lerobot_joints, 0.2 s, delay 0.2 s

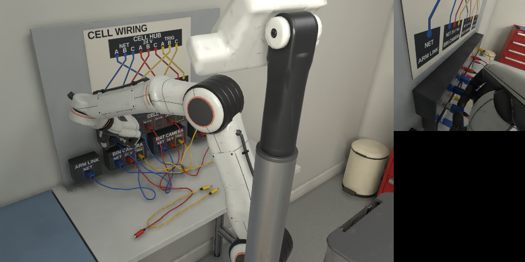R joints -19 17 95 -71 77 110, 703 43 156, 40 1 -91, 9 -100 3, 1, tips 25 50 154, 26 81 157, 9 64 88, -15 62 78, -32 60 71. Torso joints 429. Base. Camera -288 468 772, 69 -55 -47, -62 -79 1
{"j1.pos": -18.7, "j2.pos": 16.6, "j3.pos": 95.0, "j4.pos": -70.6, "j5.pos": 77.0, "j6.pos": 109.8, "grip.pos": 1, "thumb_x.pos": 25.2, "thumb_y.pos": 50.3, "thumb_z.pos": 154.3, "index_x.pos": 25.7, "index_y.pos": 81.0, "index_z.pos": 156.5, "middle_x.pos": 9.1, "middle_y.pos": 64.1, "middle_z.pos": 87.6, "ring_x.pos": -14.9, "ring_y.pos": 61.5, "ring_z.pos": 78.4, "little_x.pos": -31.7, "little_y.pos": 60.1, "little_z.pos": 71.2, "t1.pos": 429.2, "forward.pos": 0.0, "left.pos": 0.0, "turn_left.pos": 0.0}

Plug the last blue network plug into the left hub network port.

{"j1.pos": -18.3, "j2.pos": 17.9, "j3.pos": 93.2, "j4.pos": -70.5, "j5.pos": 77.0, "j6.pos": 109.1, "grip.pos": 0, "thumb_x.pos": 29.3, "thumb_y.pos": 67.1, "thumb_z.pos": 146.2, "index_x.pos": 28.7, "index_y.pos": 65.8, "index_z.pos": 147.4, "middle_x.pos": 9.1, "middle_y.pos": 64.1, "middle_z.pos": 88.6, "ring_x.pos": -14.9, "ring_y.pos": 61.5, "ring_z.pos": 79.4, "little_x.pos": -30.7, "little_y.pos": 59.1, "little_z.pos": 72.2, "t1.pos": 429.1, "forward.pos": -0.1, "left.pos": 0.0, "turn_left.pos": 0.0}
